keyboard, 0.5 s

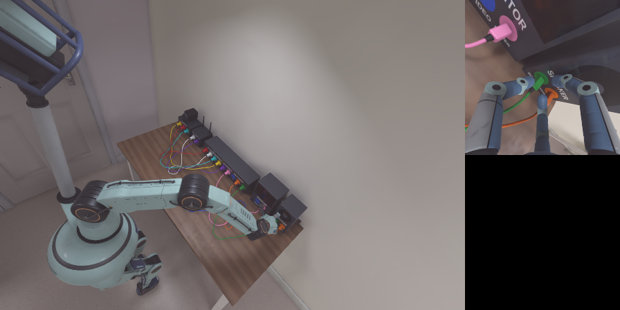R 410 1011 512, 59 62 51, 80 -40 -44, 31, tips 0 -23 146, 21 12 147, -20 11 146. Base. Camera 1889, 13 72 68, 98 -18 0

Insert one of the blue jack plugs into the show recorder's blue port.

> a52 r41 w1 q18 x1 index -2 -1 0
